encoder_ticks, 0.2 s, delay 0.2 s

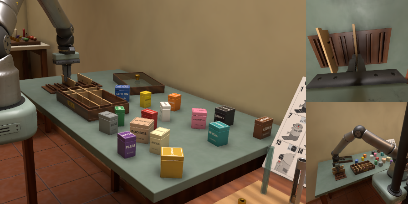R joints -58 52 -12 83 12 46 131, 430 465 42, 1 0 -100, -100 -2 -1, 4. Torso joints 531. Base. Camera -101 -936 411, 56 77 -31, 81 -58 4
1393,2641,1916,2988,2188,2575,3534,4,531,0,0,2048

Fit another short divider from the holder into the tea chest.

1393,2610,1912,2987,2183,2611,3530,0,531,0,0,2048
